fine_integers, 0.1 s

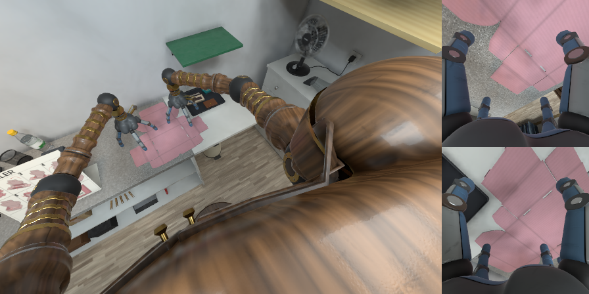R 812 -152 105, -6 0 -100, -7 100 0, 195, tips 0 -110 179, 109 0 179, 0 109 179, -109 0 179. L 788 162 105, -6 0 -100, 7 -100 0, 195, tips 0 110 179, 110 0 179, 0 -110 179, -110 0 179. Base. Camera 96 -33 901, 40 -24 -88, -51 -86 0
81174,-15216,10532,1125,-30748,-11,19540,0,-10963,17891,10949,1,17895,1,10942,17898,-10944,2,17897,78758,16179,10506,31354,1106,-958,19540,0,10974,17883,10974,-1,17883,-1,-10977,17882,-10981,2,17880,0,0,0

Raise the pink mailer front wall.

81116,-15198,8539,1125,-30748,-19,19540,0,-10955,17894,10935,1,17900,2,10935,17900,-10935,2,17900,78753,16197,8539,31352,1105,-965,19540,0,10975,17883,10979,-1,17881,-1,-10980,17881,-10983,2,17879,7,5,2
